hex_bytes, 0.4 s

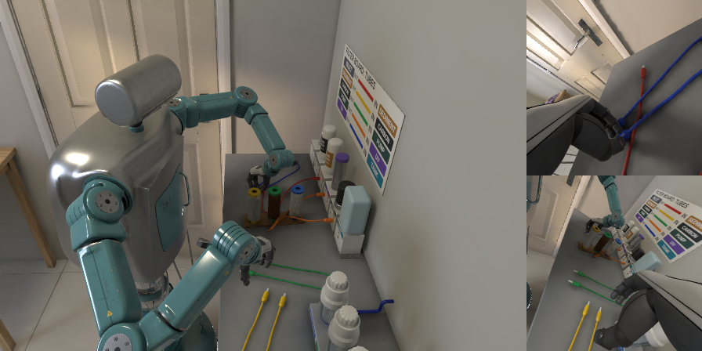R 6 743 627, 0 100 -1, 55 1 83, 58, tips 15 10 124, 21 83 125, 4 83 125. L 15 905 1172, -2 100 -2, 75 0 -66, 7, tips 16 -38 122, 21 -58 124, 4 -62 124. Base. Camera 928, 2 58 81, 100 -3 0

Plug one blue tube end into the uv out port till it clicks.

8008008008008008006438008008008008008008008008007FC7FF83A800800800FFF8057CC7FD8018297F5801812807800800800
